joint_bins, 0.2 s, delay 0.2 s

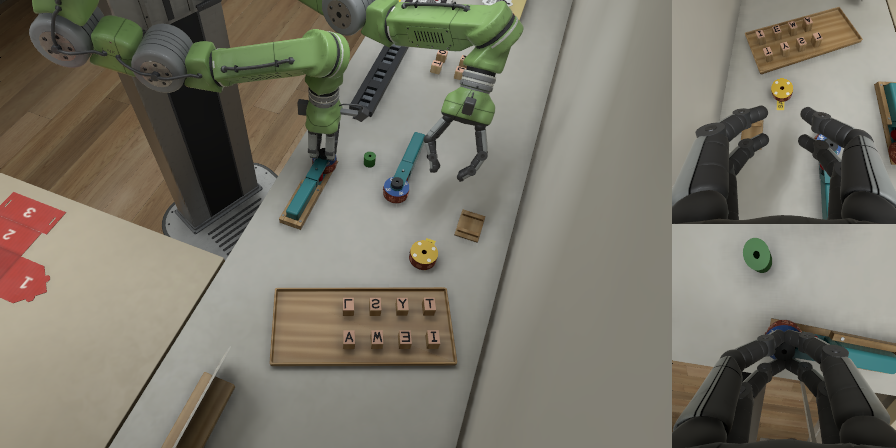R joints -40 -22 84 42 132 131 -135, 390 65 52, -1 -1 -100, 61 -79 0, 0, tips 19 -5 147, 18 6 147, -18 7 147, -18 -5 147. L joints 10 14 55 39 77 -118 63, 652 150 149, 26 -56 -78, -91 -42 0, 36, tips 18 26 147, 18 -26 146, -18 -26 147, -18 26 146. Torso joints 705. Base. Camera 961 -431 874, -41 38 -83, 68 73 0

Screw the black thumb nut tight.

129 132 113 145 122 138 210 0 128 128 128 128 128 129 128 127 128 128 128 129 128 128 128 128 128 128 128 73 128 128 128 128 128 128 128 128 128 128 128 128 128 128 128 128
